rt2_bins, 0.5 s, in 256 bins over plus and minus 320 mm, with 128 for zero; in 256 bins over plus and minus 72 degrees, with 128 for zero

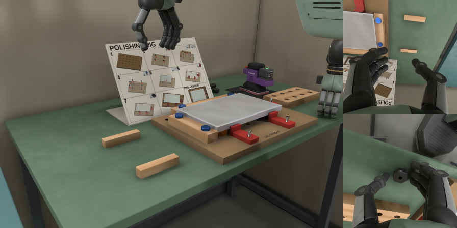R 331 -367 18, 0 0 -100, -53 85 0, 47, tips 0 -34 145, 23 32 146, 0 31 146, -23 31 146. L 381 332 305, 0 0 -100, -19 98 0, 54, tips 0 37 145, 23 -35 146, 0 -35 146, -23 -35 146. Base. Camera -336 654 405, 83 -43 -36, -45 -89 0

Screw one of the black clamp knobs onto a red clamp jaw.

0 128 128 129 128 128 128 187 128 132 128 128 125 128 128 124 128 128 125 128 128 128 128 128 128 128 145 128 128 128 128 128 128 128 128 128 128 128 128 128 128 128
